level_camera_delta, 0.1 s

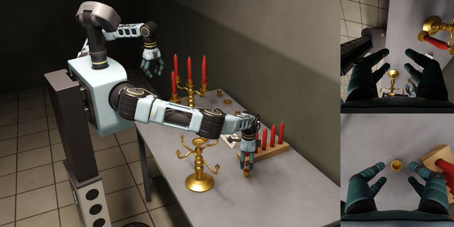R 275 985 1248, -1 100 1, 24 0 97, 50, tips 19 -33 131, 19 33 131, -19 33 131, -19 -33 131. L -132 688 1622, 0 100 0, 85 0 52, 32, tips 18 24 131, 19 -24 131, -19 -24 131, -19 24 131. Base. Camera 1828, -3 50 87, 100 7 0

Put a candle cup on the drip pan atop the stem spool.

R500508500500500500492t500505500i500494500m500494500r500506500 L500500500500500500501t500501500i500500500m500499500r500500500 B500500500
